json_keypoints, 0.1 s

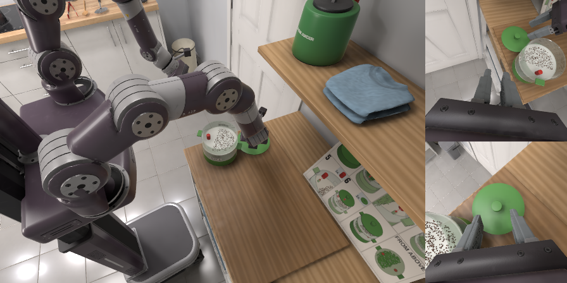R 578 -71 98, 36 45 -82, 77 -63 0, 52. L 456 176 220, 52 -38 -76, -58 -81 0, 21. Base. Camera 198 -515 838, 25 55 -80, 88 -47 -5
{"right": {"points": [534.4, -124.7, 196.3, 549.9, -48.0, 98.4, 605.8, -93.9, 98.1]}, "left": {"points": [392.8, 221.0, 311.9, 443.7, 159.1, 220.3, 467.7, 192.3, 220.3]}, "base": [0.0, 0.0, 0.000]}

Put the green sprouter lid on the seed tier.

{"right": {"points": [534.1, -124.5, 196.4, 549.5, -47.9, 98.4, 605.5, -93.7, 98.1]}, "left": {"points": [392.2, 220.0, 312.0, 443.1, 158.2, 220.3, 467.0, 191.4, 220.3]}}
